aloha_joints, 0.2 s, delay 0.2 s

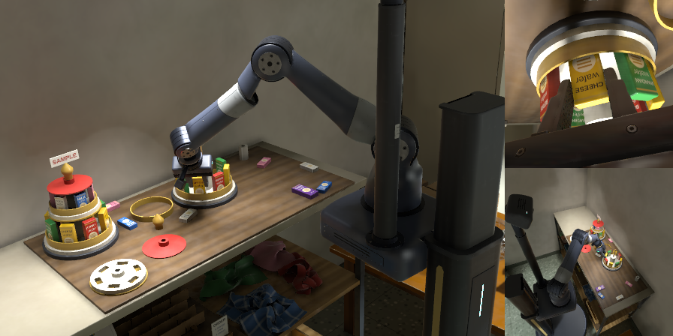R joints -44 59 68 -42 57 107, 553 302 87, 44 -36 -82, 61 79 -1, 35. Torso joints 588. Base. Camera -925 1080 890, 76 -50 -42, -57 -82 -6
[-0.767, 1.026, 1.186, -0.738, 0.989, 1.862, 0.32, 0.588, 0.000, 0.000, 0.000]

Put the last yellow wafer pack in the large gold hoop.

[-0.785, 1.029, 1.204, -0.795, 0.986, 1.928, 0.27, 0.588, 0.000, 0.000, 0.000]
